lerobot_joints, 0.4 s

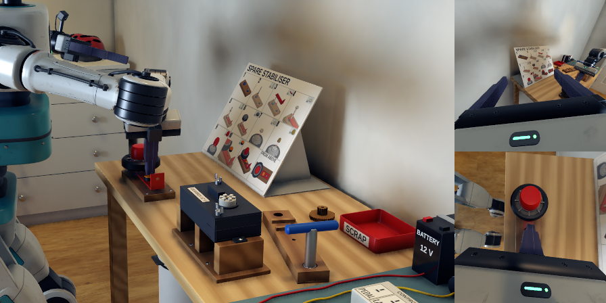R joints 78 41 -92 120 -98 62 -12, 367 -31 56, 1 42 -91, 100 0 1, 0. L joints -40 34 71 122 -54 71 -39, 333 410 271, 80 -57 -17, -53 -81 24, 128. Torso joints 320. Base. Camera 123 -1586 560, 26 92 -28, 96 -27 2
{"right_j1.pos": 78.5, "right_j2.pos": 40.7, "right_j3.pos": -91.8, "right_j4.pos": 119.7, "right_j5.pos": -98.0, "right_j6.pos": 62.1, "right_j7.pos": -11.8, "right_grip.pos": 0, "left_j1.pos": -40.1, "left_j2.pos": 34.2, "left_j3.pos": 71.1, "left_j4.pos": 122.0, "left_j5.pos": -54.4, "left_j6.pos": 70.7, "left_j7.pos": -38.7, "left_grip.pos": 100, "t1.pos": 319.6, "forward.pos": 0.0, "left.pos": 0.0, "turn_left.pos": 0.0}

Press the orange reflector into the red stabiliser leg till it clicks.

{"right_j1.pos": 77.1, "right_j2.pos": 39.5, "right_j3.pos": -93.1, "right_j4.pos": 118.0, "right_j5.pos": -98.8, "right_j6.pos": 61.8, "right_j7.pos": -12.0, "right_grip.pos": 1, "left_j1.pos": -40.1, "left_j2.pos": 34.8, "left_j3.pos": 71.0, "left_j4.pos": 121.9, "left_j5.pos": -54.5, "left_j6.pos": 70.4, "left_j7.pos": -38.2, "left_grip.pos": 100, "t1.pos": 317.7, "forward.pos": 0.1, "left.pos": 0.2, "turn_left.pos": 0.0}
